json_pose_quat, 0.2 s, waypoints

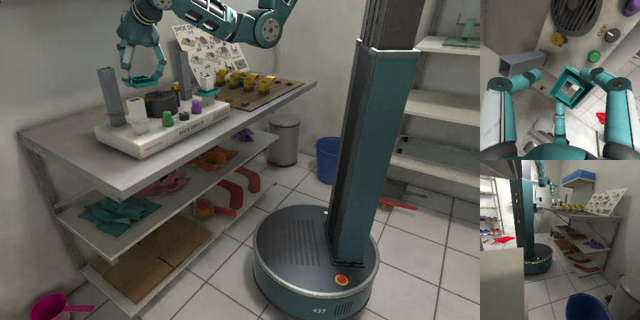R 568 191 1010, 31 -11 -95, -80 50 -32, 73, tips 0 -43 152, 40 23 153, -39 23 153. Base. Camera 204 947 1199, 10 -86 -50, -99 -10 -2
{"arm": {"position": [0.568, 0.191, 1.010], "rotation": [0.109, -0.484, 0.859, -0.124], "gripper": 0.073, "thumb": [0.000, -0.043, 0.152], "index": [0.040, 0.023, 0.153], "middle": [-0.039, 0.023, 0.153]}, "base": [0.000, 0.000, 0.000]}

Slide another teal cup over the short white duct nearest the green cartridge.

{"arm": {"position": [0.581, 0.210, 0.989], "rotation": [0.117, -0.493, 0.853, -0.121], "gripper": 0.058, "thumb": [0.000, -0.043, 0.153], "index": [0.022, 0.013, 0.149], "middle": [-0.021, 0.012, 0.148]}}
